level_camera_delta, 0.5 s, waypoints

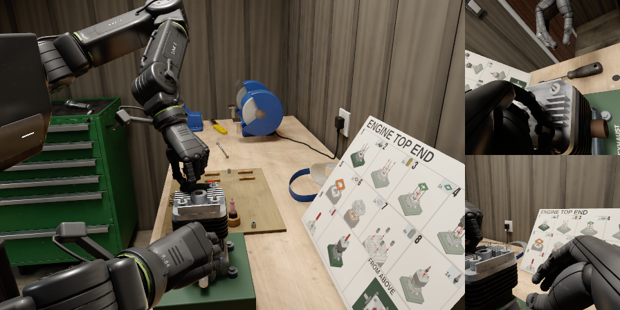R -73 287 400, -4 63 78, 87 -36 34, 11, tips 13 27 105, 18 51 105, 3 51 105, -10 52 102, -23 53 92. L -97 277 570, -1 100 2, -67 -2 74, 0, tips 14 -29 89, 18 -46 92, 6 -38 53, -8 -36 48, -19 -35 43. Base. Camera 462, -1 35 94, 100 4 0

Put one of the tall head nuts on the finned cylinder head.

R500500500500501501500i500501500m500500500r500500500l500500500 L501500497498611499499t502493497i499508496m500500501r500501501l500500500 B500500500
